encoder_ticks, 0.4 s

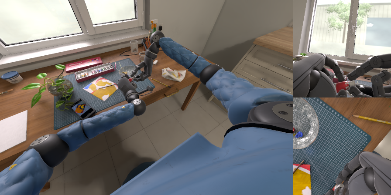R joints 71 42 -46 82 94 -95 130, 599 -205 116, 2 93 -37, -16 -36 -92, 6, tips 17 34 124, 24 56 125, 6 57 125, -13 40 66. L joints 70 -8 -92 80 -26 -85 137, 604 -177 98, 72 -49 -50, -70 -51 -51, 6, tips 18 -30 107, 25 -60 109, 6 -44 66, -13 -42 59. Torso joints 232. Camera 176 -40 477, 54 -32 -78, -50 -86 0
2852,2527,1527,2982,3114,964,3527,6,17,34,124,24,56,125,6,57,125,-13,40,66,2850,1952,997,2959,1758,1084,3611,6,18,-30,107,25,-60,109,6,-44,66,-13,-42,59,232

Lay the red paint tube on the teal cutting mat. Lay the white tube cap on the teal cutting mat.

2842,2535,1533,3003,3103,985,3510,0,18,45,120,24,50,123,6,52,122,-13,40,61,2851,1957,1004,2967,1772,1090,3600,3,19,-32,106,25,-58,108,6,-44,66,-13,-42,59,232
